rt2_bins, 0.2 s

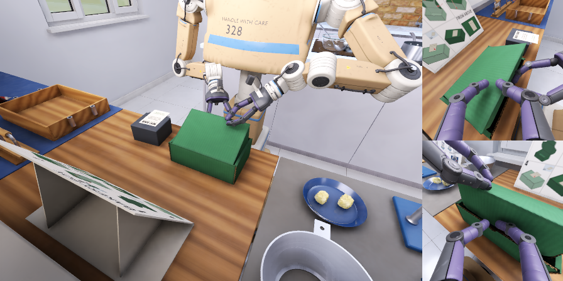R 317 -9 908, 72 47 -50, 55 -84 0, 10, tips 0 -14 146, 0 12 146. L 362 42 962, 40 -68 -62, -86 -51 0, 11, tips 0 13 146, 0 -14 147. Base. Camera 912 230 1319, -72 -33 -61, -43 90 2

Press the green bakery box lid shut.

0 121 128 127 129 127 126 220 128 128 128 128 129 129 124 128 119 129 127 130 228 128 128 128 128 128 128 128 128 128
